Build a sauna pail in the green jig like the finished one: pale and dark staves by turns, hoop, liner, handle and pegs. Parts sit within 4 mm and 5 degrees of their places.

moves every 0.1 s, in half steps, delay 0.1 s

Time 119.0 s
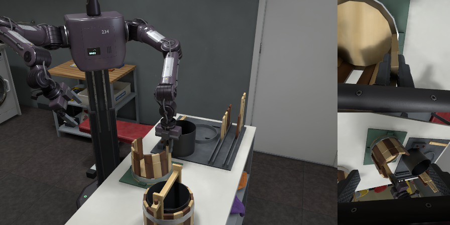C527 R405642532543582537498461592110e328564569 L497704551500600500592500462009e501603618

L501508504e484502490
hold
hold
L499498504
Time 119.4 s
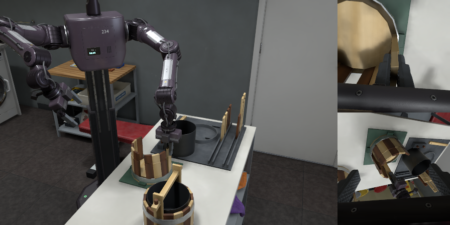C527 R405642532543582537498461592110e328564569 L497706551500600500592500462009e500603618

hold
L499500504
L500502506
L500504506
L502504506
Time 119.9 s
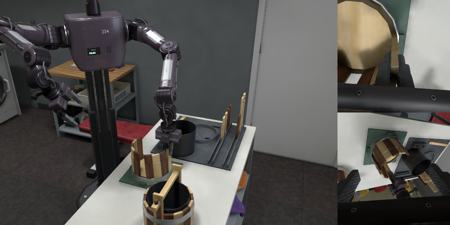C527 R405642532543582537498460592110e328564569 L497706551500600500592500462009e500603618

L501508504
L501510504
hold
hold
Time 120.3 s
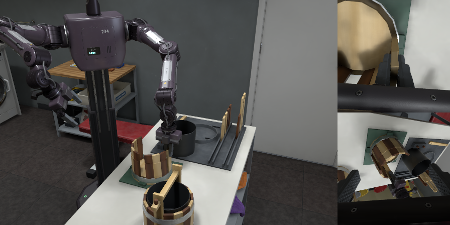C527 R405642532543582536498461592110e328564569 L497708551500600500592500462009e499604617

hold
L499504504500500500518
hold
hold
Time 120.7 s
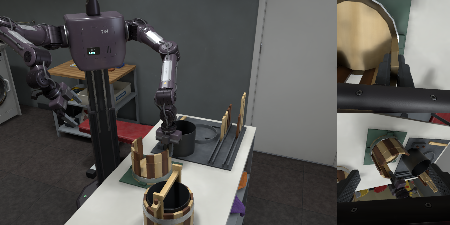C527 R405642532543582537498461592110e329564569 L497708551500600500592500462009e499604617

hold
hold
L500504506
L502500506
